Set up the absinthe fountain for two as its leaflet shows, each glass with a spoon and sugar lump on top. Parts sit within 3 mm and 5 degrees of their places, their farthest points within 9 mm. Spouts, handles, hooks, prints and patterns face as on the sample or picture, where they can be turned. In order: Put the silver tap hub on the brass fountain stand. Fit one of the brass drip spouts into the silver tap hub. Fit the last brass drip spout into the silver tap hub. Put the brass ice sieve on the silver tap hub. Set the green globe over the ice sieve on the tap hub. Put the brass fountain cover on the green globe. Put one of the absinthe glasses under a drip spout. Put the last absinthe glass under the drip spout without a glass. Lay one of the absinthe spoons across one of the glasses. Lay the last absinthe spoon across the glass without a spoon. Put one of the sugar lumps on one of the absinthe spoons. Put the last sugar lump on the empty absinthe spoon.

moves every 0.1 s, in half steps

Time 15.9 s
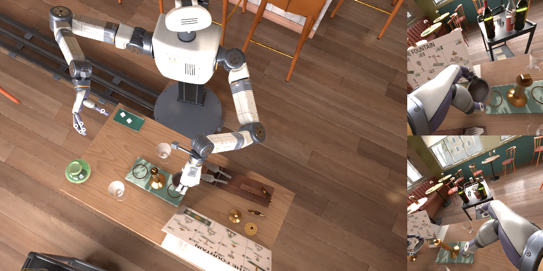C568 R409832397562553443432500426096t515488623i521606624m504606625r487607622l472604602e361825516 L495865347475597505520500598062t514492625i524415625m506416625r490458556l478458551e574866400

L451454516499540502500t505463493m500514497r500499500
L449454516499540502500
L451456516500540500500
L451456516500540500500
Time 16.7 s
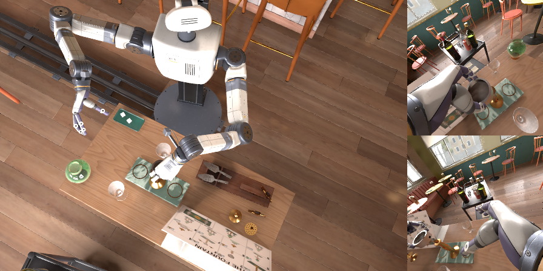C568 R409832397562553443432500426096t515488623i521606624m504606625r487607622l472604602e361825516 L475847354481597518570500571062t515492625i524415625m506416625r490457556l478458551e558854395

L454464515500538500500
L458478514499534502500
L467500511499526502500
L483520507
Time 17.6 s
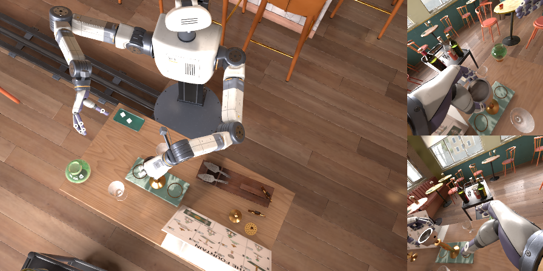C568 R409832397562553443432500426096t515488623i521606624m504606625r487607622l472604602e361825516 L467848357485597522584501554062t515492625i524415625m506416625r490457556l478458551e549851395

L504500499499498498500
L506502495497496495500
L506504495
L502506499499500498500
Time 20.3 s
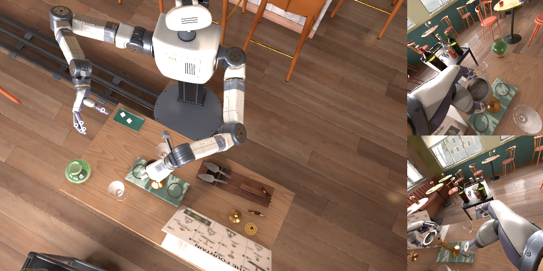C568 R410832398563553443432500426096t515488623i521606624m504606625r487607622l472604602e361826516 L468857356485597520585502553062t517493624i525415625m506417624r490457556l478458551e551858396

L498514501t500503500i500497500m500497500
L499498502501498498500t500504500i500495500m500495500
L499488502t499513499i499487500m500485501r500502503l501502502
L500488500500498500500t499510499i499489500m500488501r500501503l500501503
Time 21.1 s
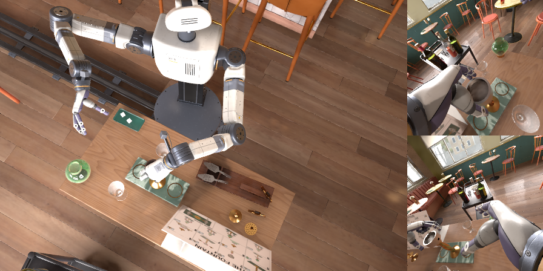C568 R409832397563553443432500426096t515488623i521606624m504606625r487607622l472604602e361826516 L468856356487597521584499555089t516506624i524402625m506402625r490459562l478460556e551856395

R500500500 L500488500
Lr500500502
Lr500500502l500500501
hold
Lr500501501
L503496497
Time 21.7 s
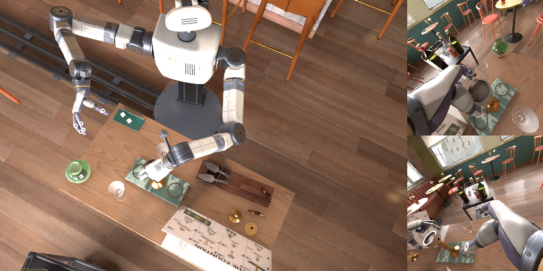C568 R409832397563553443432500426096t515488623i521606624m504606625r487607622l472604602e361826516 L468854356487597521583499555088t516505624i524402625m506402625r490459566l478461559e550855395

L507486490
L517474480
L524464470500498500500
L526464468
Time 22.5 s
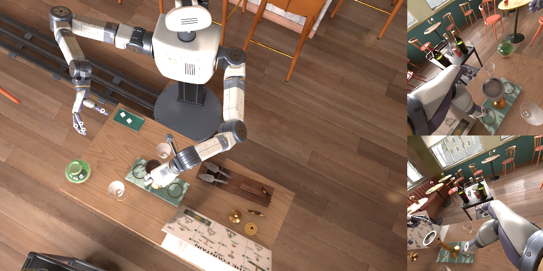C568 R409832397563553443432500426096t515488623i521606624m504606625r487607622l472604602e361826516 L474845349487597521583499556088t516505624i524402625m506402625r490460566l478461559e550848394

hold
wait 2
Li498499500m500506500
Lt499503500i496497500m499527493
Lt499505499i493494499m499548472
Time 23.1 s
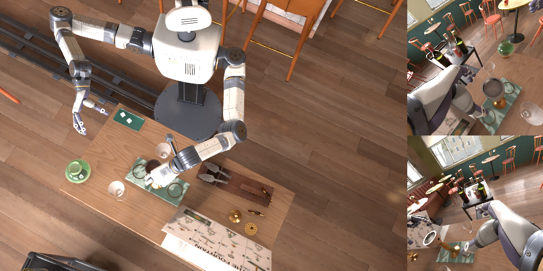C568 R409832397563553443432500426096t515488623i521606624m504606625r487607622l472604602e361826516 L474845349487597521583499556082t515507624i521399625m505420621r490460566l478461559e550848394

Lt500506499i494494499m500545455
Li495497499
hold
Lt500501500i499500500m500502493
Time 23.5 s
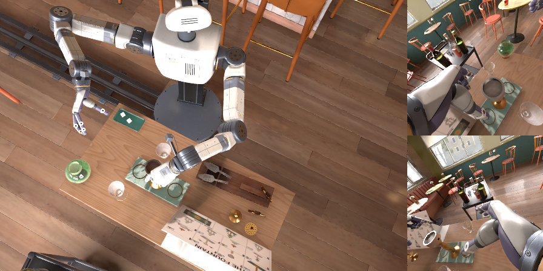C568 R409832397563553443432500426096t515488623i521606624m504606625r487607622l472604602e361826516 L474845349487597521583499556071t515512623i515395624m506456579r490460566l478461559e550848394

Lm500500495
Lm500500496
R502502499 L502500499t500489502i500505502
R511512493500498500500 L515502492500498500500t500488502i500511502
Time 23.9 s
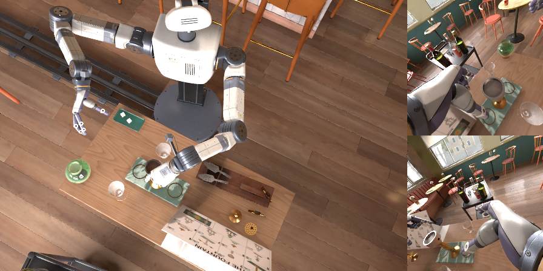C568 R409832397563553443432500426096t515488623i521606624m504606625r487607622l472604602e361825516 L474845349487597521583499556069t515510624i515396624m506457575r490460566l478461559e550848394

R522526484500496500500 L532504485502494501500t500487501i500511501
R538544470498494499500 L557510478502492501500t500490500i500512500
R552558459499492498500 L575520473501490502500t500491499i500510499e556518502
R565568451499488498500 L590534471501488502500t500490500i500512500e570532509
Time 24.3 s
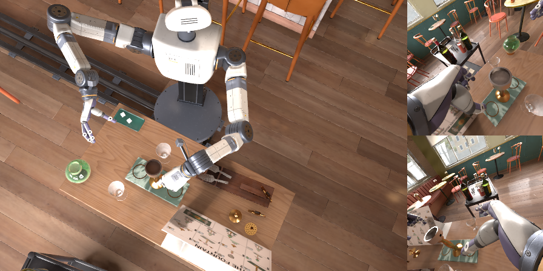C568 R418842390566552445436500423096t515488623i521606624m504606625r487607622l472604602e363817511 L487848344484597521579500561043t515493624i515413625m506457575r490460566l478461559e558850394

R575572446499486498500 L597548475501486502500t500489500i500512500e578540513
R580566443499486498500 L597552477501484502500t500489500i500513500
R581558439497488495500 L597554477501484502500t500491500i500512500
R584548436497488495500 L599554478501486502500t500491500i500505500
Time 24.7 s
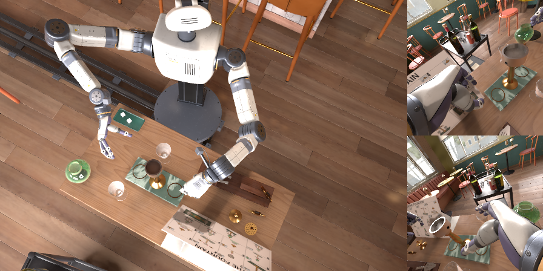C568 R435855379572550452444500417096t515488623i521606624m504606625r487607622l472604602e365813489 L507859339481596520572500570023t515481625i515428625m506457575r490460566l478461559e573858398

R589540435497488495500 L598554480501486502500t500493500i500505500
R586528436497488497500 L598554480501484502500t501494499i501509499m500500499
R576518444499490498500 L598554480501484502500t500497500i500503500m500499500
R557510457499492498500 L598554480501486502500t501491498i501509498m500500499r500500499l501499499
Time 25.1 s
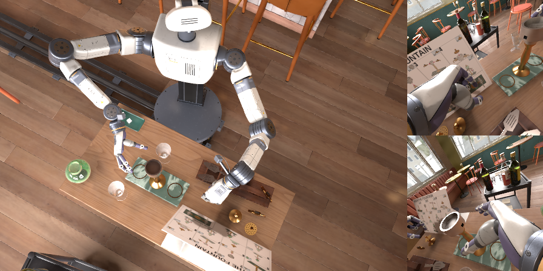C568 R450860367577548457451500413096t515488623i521606624m504606625r487607622l472604602e371816467 L524869335477596518565501576014t516474624i516435625m506457574r490460566l478461559e586866404

R538504472 L598554480501486502500t499500500i499497500m500500501r499500500l501500500
R519502487498498499500 L599554478501484502500
R506500495 L598554480502484501500t499504501i499495501r500500501l500500501
L598554480502484501500
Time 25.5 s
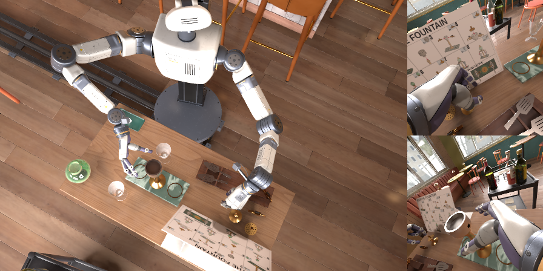C568 R455860364578547458453500412096t515488623i521606624m504606625r487607622l472604602e374817462 L547881330473595517555501583015t515474624i515432625m506457575r490460566l479461560e596870411

L596554479501486502500
L596554479501486502500
L598554480501484502500
L596554479501484502500
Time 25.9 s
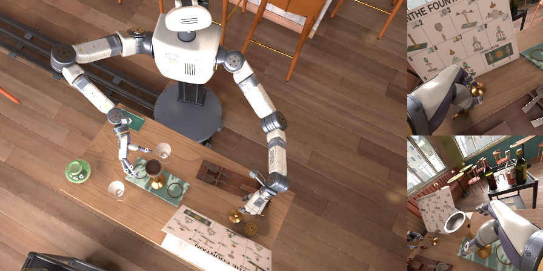C568 R455860364578547458453500412096t515488623i521606624m504606625r487607622l472604602e374817462 L567892326469594515546501589015t515474625i515432625m506457575r490460566l479461560e602872416

L596554479499486502500
L587548481500488500500
L578542484500488500500
L558532488500490500500
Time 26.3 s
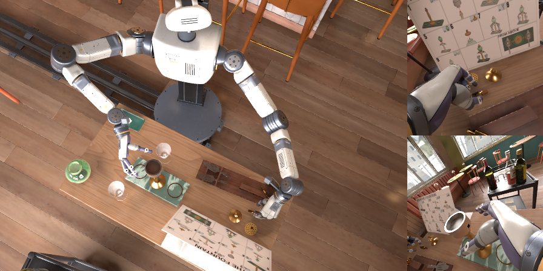C568 R455860364578547458453500412096t515488623i521606624m504606625r487607622l472604602e374817462 L582901322467594513539501592015t515474625i515432625m506457575r490460566l479461560e603872417

L540522491500492500500
L520510496
hold
L500500500
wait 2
Rm500499500
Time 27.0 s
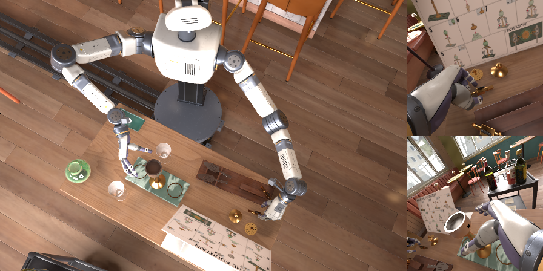C568 R455860364578547458453500412096t515488623i521606624m504606625r487607622l472604602e374817462 L588904321467594511536501593015t515474625i515432625m506457575r490460566l479461560e603872417

Ri498500500m500485500r500492501l500499501
Ri496500500m500453485r500462496l502480507
Ri495500500m501445465r502437471l505448498
Rm502458453r502447450l507438471
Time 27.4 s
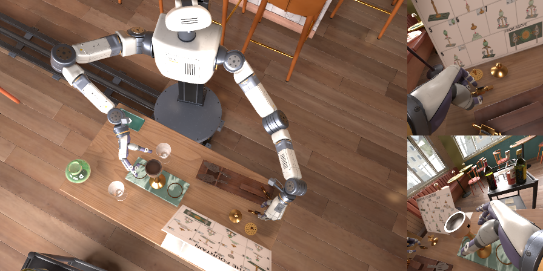C568 R455860364578547458453500412076t515488623i517605624m505553601r488553606l475565607e374817462 L588904321467594511536501593015t515474625i515432625m506457575r490460566l479461560e603872417

Ri498500500m502482464r502474452l505459452
Rm501495483r501495473l502487464
Rm501499495l500501485
Rr500500497l501500498
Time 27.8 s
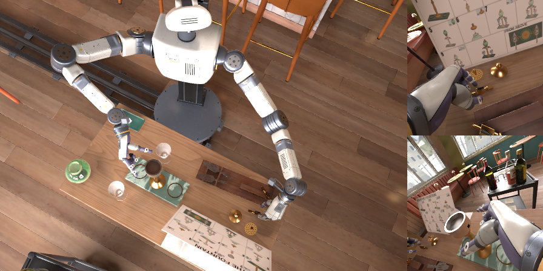C568 R455860364578547458453500412072t515488623i515605624m506544575r490540568l478539563e374817462 L588904321467594511536501593015t515474625i515432625m506457575r490460566l479461560e603872417

Rm500500499l501500498 L499506498
L494514492501500502500
Rl500500498 L491524489
Rl500500498 L488532490
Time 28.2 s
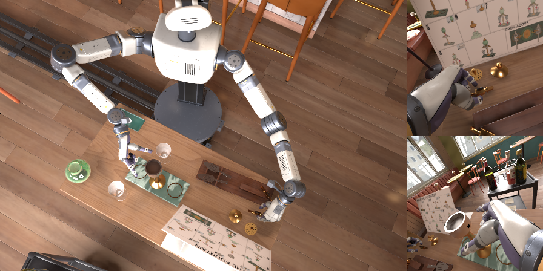C568 R455860364578547458453500412072t515488623i515606624m506544574r490540566l479539561e374817462 L586907320466593512536501593015t515474625i515432625m506457575r490460566l479461560e602872416

L489532495
L492524498
L496514499t500494500i500504500
L498510499
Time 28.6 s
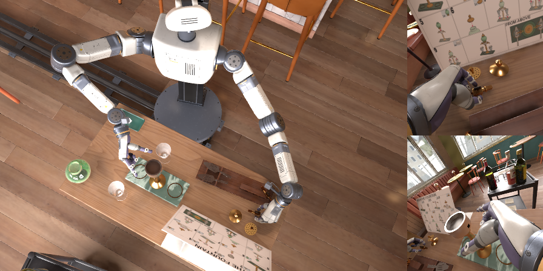C568 R455860364578547458453500412072t515488623i515606624m506544574r490540566l479539560e374817462 L585911319466593512536501593014t515473625i515433625m506457575r490460566l479461560e600873415

L500506500t500494500i500505500
Lt500495500i500505500
L500500500t500495500i500505500
Lt500498500i500503500
Lt501494498i501507498m500500499r500500499l500500499
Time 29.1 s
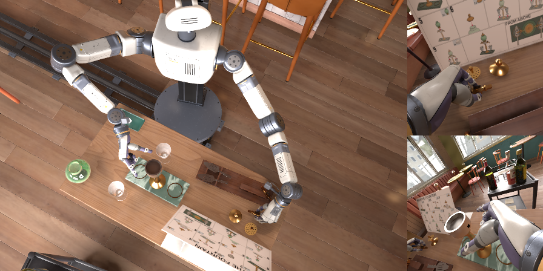C568 R455860364578547458453500412072t515488623i515606624m506544574r490540566l479539560e374817462 L585912319466593512536501593005t515467625i515438626m506457575r490460566l479461560e600874415

Lt501487495i502513495m500500497r500500497l500500497
Lt502481493i503518493l501500497
Rt500505501i500495501 L500498500m500500497r500500497
Rt500512501i500489501 L499484502m500500497r500500497l501499497
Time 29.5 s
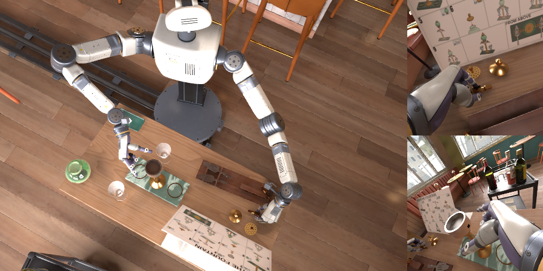C568 R455860364578547458453500412072t515488623i515605624m506544574r490540566l479539560e374817462 L585912319466593512536501593003t515466624i516440625m506456572r490460564l479461557e600874415

Rt500513501i500486501 L495466503m500500497r500500497e514488502
Rt500513500i500486500 L479446506499502502500m500500497r500500497l500500498
Rt500512500i500487500 L457436510501502502500m500500497r500500497l500500498
Rt500513500i500487500 L432438517503502505500
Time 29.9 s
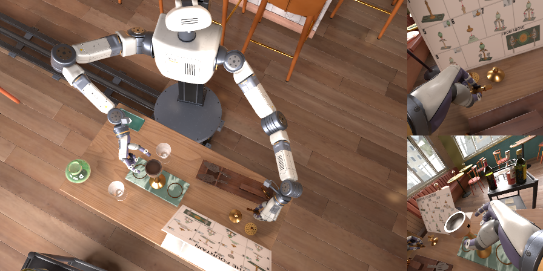C568 R455860364578547458453500412044t515506624i516586625m506544574r490540566l479539560e374817462 L581903320465593512536501593003t515466624i516440625m506456568r490460560l479460554e602872416

Rt500513500i500487500 L412446521504504507500m500500497r500499498l500499498
Rt500511500i500488500 L403452525504504507500
Rt500509500i500490500 L401452524504504507500m500500497r500499498l500499498
Rt500509500i500496500 L402454527504504507500
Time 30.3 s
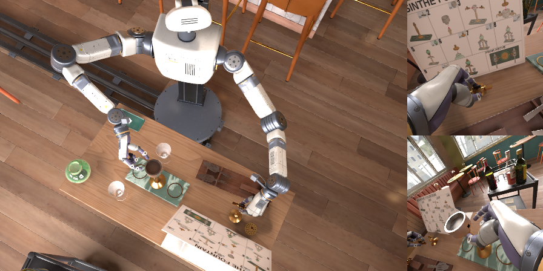C568 R455860364578547458453500412023t515520624i516571625m506543574r490540566l479539560e374817462 L562892325462591515538501592003t515466624i516440625m507456565r491459558l479459552e602874417

Rt500498500l500500499 L402452527504504507500
Rt501507498i501490498m500500499r500500498l500500498 L403452525504504507500m500499498r499498499l500499500
Rt500503500i499498500m500501500r500500499l500500499 L401452524504504507500
Rt501511498i501492498m500500499r500500499l501500499 L403452525504504507500e473494479
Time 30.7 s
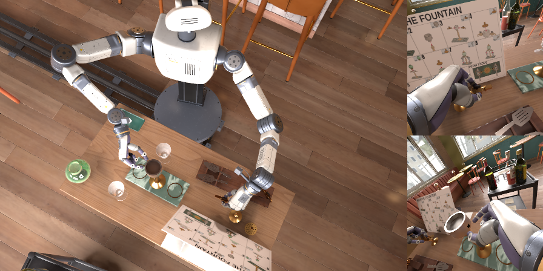C568 R455860364578547458453500412013t516526624i516564624m506544574r490540565l478539559e374817462 L542883331458589519541500591004t515466624i516440625m507455563r490458556l478458551e597875414

Rt499500501i499504501m500500501r500500501l501500501 L400452526504506507500e469492478
L401452524504506507500
L401452524504504507500
L403452525502504507500
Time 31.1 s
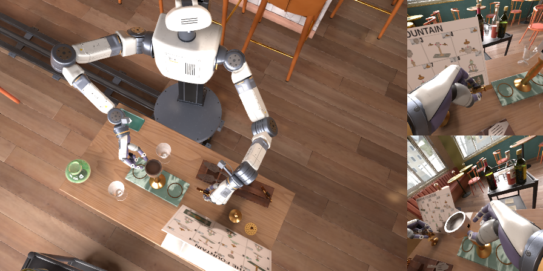C568 R455860364578547458453500412014t515526624i515567625m506544574r490540566l479539560e374817462 L521873336454586523544500590004t515466624i516440625m507455562r490458556l478458551e590873409

L402452527502504507500
L403452525504504507500
L405454523504504507500
L411464525502502507500
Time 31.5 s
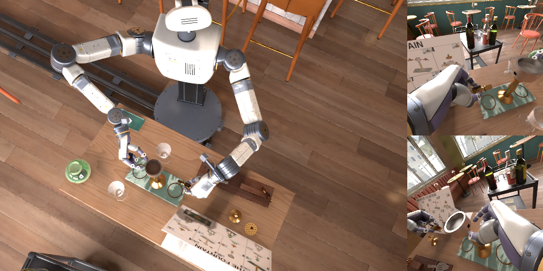C568 R455860364578547458453500412015t515526625i515568625m506544574r490540566l479539560e374817462 L501863341451583526546500589004t515466624i516440625m507455562r490458556l478458551e579871403

L418472527503502505500
L441486524
L461492519
L483498509
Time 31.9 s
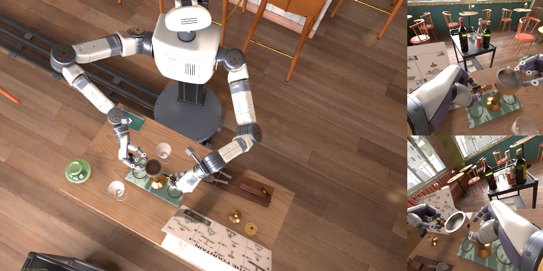C568 R455860364578547458453500412015t515526625i515568625m506544574r490540566l479539560e374817462 L488859346449582527547500588004t515466624i516440625m507455562r490458556l478458551e572870401

L495500503
L500500500
hold
hold
R505500497 L494502505498498501500
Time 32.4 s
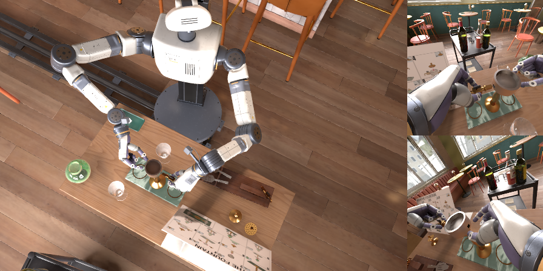C568 R455860364578547458453500412015t515526625i515568625m506544574r490540566l479539560e374817462 L487859347449582527547500588004t515466624i516440625m507455562r490458556l478458551e571870401

R512500493 L489504509
R517500493 L486502510498498499500
R514500494 L489500507
R507502496 L490498505
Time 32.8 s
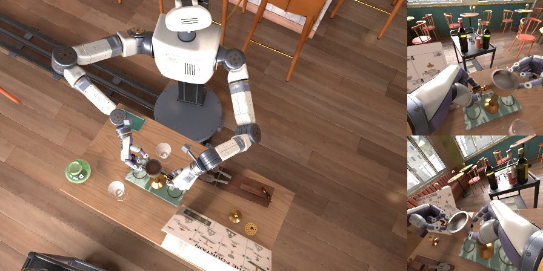C568 R458860362578547458453500412015t515526625i515568625m506544575r490540566l479539560e376817459 L485860348449582525546501589004t514466624i516439625m507455562r490458556l478458551e571871401

R502500499 L490498505
L490498505
hold
hold
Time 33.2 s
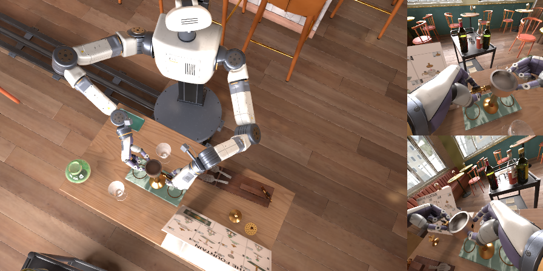C568 R458860362578547458453500412015t515526625i515568625m506544575r490540566l479539560e376817459 L484860348449582525545501589004t513466624i515439625m507455562r490458556l478458551e570871401

Rt501500500
Lt505482494
R502500499502500501500 L494498506501498498500t506473489i505526489m500500501
R506500500504502499500 L491498510504492495500t507468485i506531485
R511500499505502497500 L487498515506488494500t507467484i507532484
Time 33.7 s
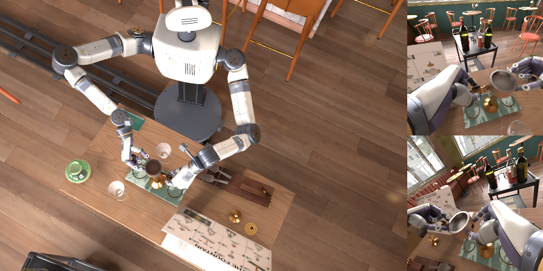C568 R459860362577547458452502413016t514525624i515568625m506544575r490540566l479539560e376816459 L484860349450583524542499591003t513465624i515439625m507455563r490458556l478458551e570870401

R518500497506502495500t501501500 L480498517507488496500
R518500497505502497500i500499500 L477500520505490497500
R518500497i500498500 L477500522
R520500496502500499500t504501500 L475502520504498499500
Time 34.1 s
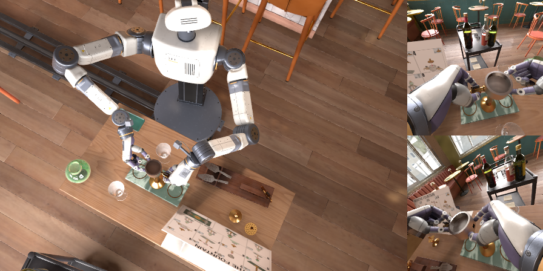C568 R459860362577547458450505414017t512525624i514570626m506544575r490540566l479539560e378814458 L481860351450583523535495594002t512463623i515438625m507455563r490458556l478458551e569870400

R522502496502500499500i501496500 L471504518504498499500
R528502496503500497500t506503500 L466502521506496500500t507469485i507534483m500500499
R535502494505500497500t506503500i501495499 L464500522507492498500
R538502493505500497500t506507499i502491498m500500499r500501499l500500499 L466500523507494498500
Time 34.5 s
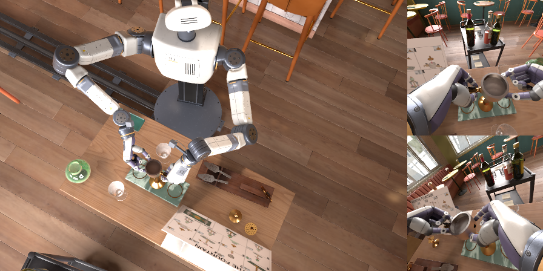C568 R460860361577547457448508415020t509523624i514573626m506544575r490540566l479539560e379813457 L478859352450584522528491596000t503461621i515438626m507455562r490458556l478458551e566869400

R538502493t506509499i502489498m500500497r500500497l500500497 L473500521
L482502518504502501500
Rm500500497r500500497 L482506518
R524504497498494499500m500500498r500501498l500501499 L486506512499510504500t508485496i503517494m500500501
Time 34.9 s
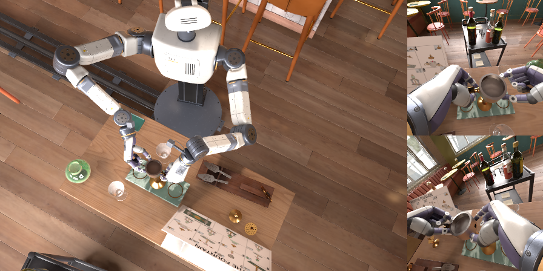C568 R461860361577548457447509415020t508524623i514574626m506544571r490540563l479539557e380812456 L478859353450584523527490596000t502460621i516440625m507454561r490458556l478458551e565868399

R513504500493492502500 L494508505494518506500t500501500i500501500
R501504502491492503500 L503508497491522508500t500502500i500498500
R494504505491492503500 L512508489489522507500t501504500i500497500
R490504505491494503500t503507499m500500499l501500499 L517506486490518505500t504510501i500493500m500501503r500501502l500501501
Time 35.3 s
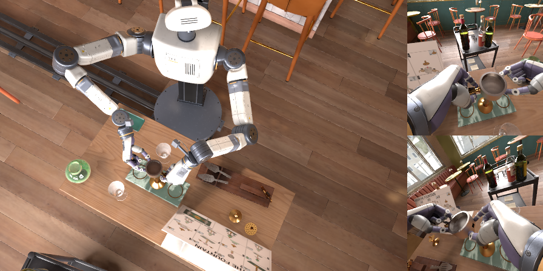C568 R459860362578547458451503413013t514528624i515568625m506544570r490541562l478540556e377815458 L479859352450583524540498592005t502465622i516436626m507454562r490458556l478458551e567870400

R491502503t500506499m500500498r500501499 L517504486493512502500t509512502i499492500m500501504r500503503l501502505
R493500502498498501500t501503500i501494499m500500497r500501498l500500498 L513500491496508501500t511510502i499495499m500502507r500502506l500501503
R493500504498498501500t501492501i500506501m500500505r500499503l500500503 L508500494t508504502i500499500m500502508r500501504l501502505
R493500504i499508501r500498504l500500503 L505500497t504500501i500502500m499501507r500500503l500501504
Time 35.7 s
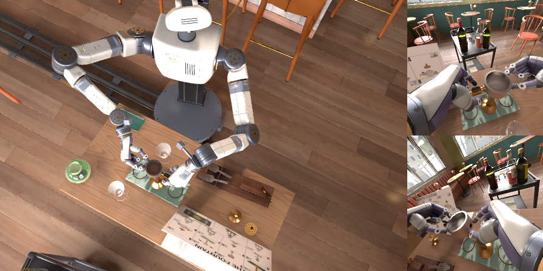C568 R457861363578547458453500412012t515528624i516566625m507543571r490540563l478540557e375817459 L482860350451584524545501590017t513476624i515430625m507457571r490460562l478460556e569870401

Rt500493501i499507501 L502500499t502499501m499500505r500500502
Rr500500502l500500501 Lm500500502r500500502
Lm500499501r500500502l501500501
Rl500499501 Lm500499501r500500502l501500501
R498498501 L502500499r500500502
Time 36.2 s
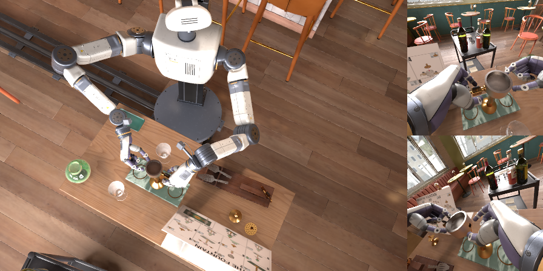C568 R457861363578547458453500412019t515523625i515571626m507543574r490540566l478540559e375817460 L482860350451583524544500590016t514475625i515432625m506457574r490460565l479461559e569870401

R487492509 L512494493
R472482517 L529486488
R456466526498498501500l501500500 L550476480499496502500
R452450533494494505500 L566474474499492502500e541484504
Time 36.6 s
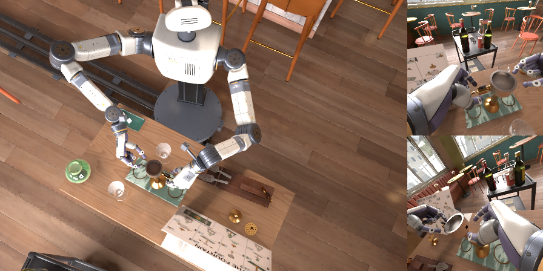C568 R452857366578547458453499412019t515523625i515571626m507543574r490540566l478539559e372815466 L487857347450583524544501590016t514475625i515432625m506456574r490460566l479461559e572869401

R466434536488488511500 L576478477497484503500
R488424532485482516500 L578490484494474505500t500494500i500505500
R513424525480476519500 L568504496494466505500
R528428519477474520500 L558514503494464506500t500494500i500505500
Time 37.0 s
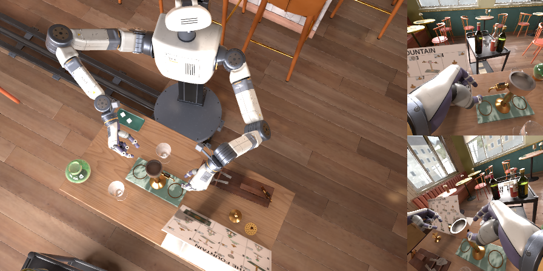C568 R449843372578550462464486408019t515523625i515571626m507543574r490540566l479539559e371805477 L502855344445582512528504596010t515471625i515435625m506456574r490460566l479461559e583870404

R531434514479476521500 L550518507494462506500t501497499
R529440513482478518500 L548518508494462506500t502489497i502511497m500500498r500499498l500500499
R524454511486484512500 L548518508494462506500t501496499i501504499m500501500r500499500l500501500
R515472507489490509500 L548518508492462506500t500492498i501508498m500500498r500499498l500500498
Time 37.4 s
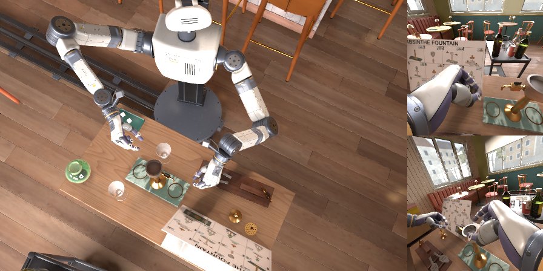C568 R454831376577555467481470406019t515523625i515571626m507543574r490540566l479539559e375797480 L512858344440580493501510600000t516462623i517443624m506457573r490460565l479461559e593876412

R508486502494494505500 L548520508493460504500t499505501i499495501m500500501r500500501l500500501
L546520508494462505500i499496502
L546520508494462506500i499495502
L546518508494462506500
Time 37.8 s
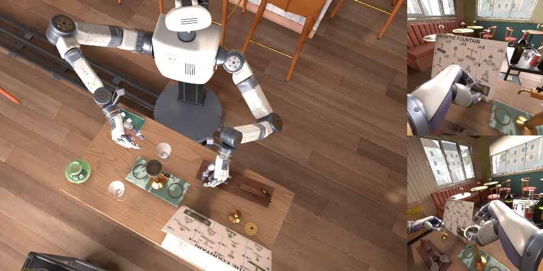C568 R455829376576556468484467407019t515523625i515571626m507543574r490540566l479539559e376796480 L521861345441577475477514596003t515466624i516440625m506456574r490460565l478461560e599880419

L546518508494462506500t500501501
L546518506494462505500
L544520505494462505500
L544520507492460506500
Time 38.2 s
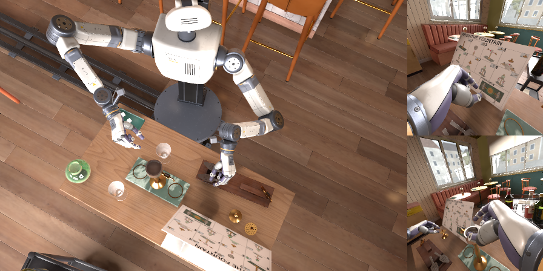C568 R455829376576556468484467407019t515523625i515571626m507543574r490540566l479539559e376796480 L532865346449572454448517584005t515467625i515439626m506457574r490460566l478461560e602885424

L544520507492462506500e505516518
L544520507494462506500e504514516
L544520507494462505500
L544520507494460505500
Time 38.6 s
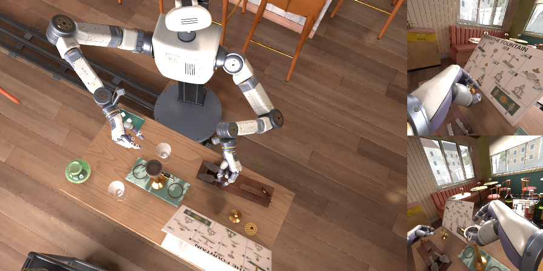C568 R455829376576556468484467407019t515523625i515571626m507543574r490540566l479539559e376796480 L542869347460567437426518565005t515467625i515439626m506457574r490460566l478461560e602888427

L544520505494460506500
L544518505492460506500
L544520505493462504500
L543520505494462505500e491512503
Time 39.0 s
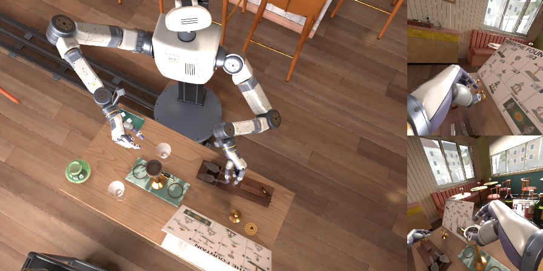C568 R455829376576556468484467407019t515523625i515571626m507543574r490540566l479539559e376796480 L551873347477562425411517542005t515467625i515439626m506457574r490460566l478461560e600892429

L543520505494462506500
L544518505494460506500
L544520505494460506500
L543520503494460506500
